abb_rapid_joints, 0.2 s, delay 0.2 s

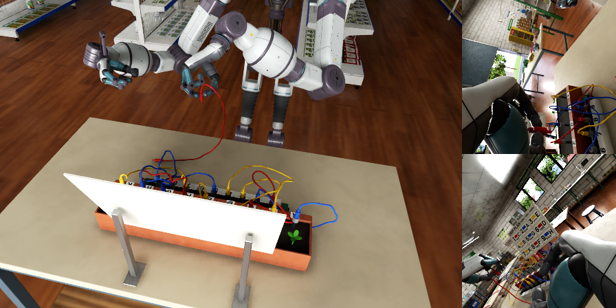R joints 22 27 32 91 99 -85 17, 601 -447 256, 3 99 -15, 100 -2 4, 13, tips 24 35 134, 26 81 135, 9 54 93. L joints 62 7 -52 104 11 -80 -10, 734 -158 305, 62 25 -75, -50 86 -13, 1, tips 22 -39 133, 28 -65 136, 8 -56 79. Torso joints 552. Base. Camera 1589 101 861, -74 -13 -66, -21 98 4
T_ROB_R: MoveAbsJ [21.6,26.6,32.0,90.6,99.0,-85.1,17.4], vmax, fine, tool0;
T_ROB_R: g_MoveTo 12.6;
T_ROB_R: Set_thumb [24.3,34.8,133.6];
T_ROB_R: Set_index [26.0,81.2,135.2];
T_ROB_R: Set_middle [8.8,54.4,92.7];
T_ROB_L: MoveAbsJ [61.9,7.5,-51.9,104.1,11.3,-80.1,-9.6], vmax, fine, tool0;
T_ROB_L: g_MoveTo 0.9;
T_ROB_L: Set_thumb [22.1,-39.1,133.4];
T_ROB_L: Set_index [27.7,-64.9,135.8];
T_ROB_L: Set_middle [8.5,-56.0,78.7];
Set_torso [551.9];
Set_base [0.0,0.0,0.0];

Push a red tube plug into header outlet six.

T_ROB_R: MoveAbsJ [28.9,29.2,24.9,78.7,97.5,-88.8,8.4], vmax, fine, tool0;
T_ROB_R: Set_thumb [24.4,34.9,133.6];
T_ROB_R: Set_index [26.1,81.7,135.4];
T_ROB_R: Set_middle [8.8,55.2,91.9];
T_ROB_L: MoveAbsJ [60.5,6.3,-51.5,92.4,4.7,-74.5,-5.4], vmax, fine, tool0;
T_ROB_L: g_MoveTo 0.5;
T_ROB_L: Set_thumb [25.6,-55.8,126.4];
T_ROB_L: Set_index [30.7,-49.0,125.9];
T_ROB_L: Set_middle [8.4,-55.8,78.5];
Set_base [0.0,-0.1,0.0];
